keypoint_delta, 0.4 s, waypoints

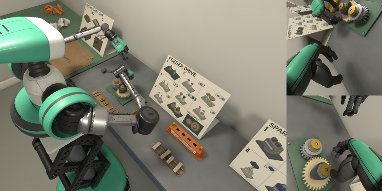R -119 848 862, 1 100 1, 17 -1 99, 36, tips 6 24 123, 24 75 125, 6 75 125, -10 40 66, -22 39 60. L -139 796 1082, 33 90 28, -51 -8 86, 44, tips 15 -17 124, 24 -76 125, 7 -76 125, -10 -40 66, -22 -39 60. Base. Camera 938, 0 75 67, 100 0 0

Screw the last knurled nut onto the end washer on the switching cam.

R488501478494500477500500524t523477501i500500500m501500500r500501499l500500500 L498499499502500496498499503t501500500i500500500m500500500r500500500l500500500 B500500500
